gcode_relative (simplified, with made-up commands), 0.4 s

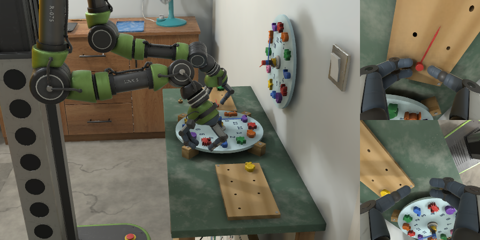R 413 -219 87, 1 0 -100, -88 48 -1, 34, tips 0 -26 130, 12 25 131, -12 25 131. L 523 232 17, 7 2 -100, 96 26 7, 26, tips 0 22 129, 12 -21 131, -12 -21 131. Base. Camera 277 -1315 728, 6 89 -44, 100 -7 -1

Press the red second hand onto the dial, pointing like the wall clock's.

T1 G91 G1 X0.0 Y0.0 Z0.0 A0.0 B0.0 C0.0 S34.1
T2 G91 G1 X0.0 Y0.0 Z0.0 A0.0 B0.0 C0.0 S14.3
T2 M100 (thumb) 0.0 -6.7 -0.1
T2 M100 (index) 0.0 6.9 -0.1
T2 M100 (middle) 0.0 6.4 -0.2
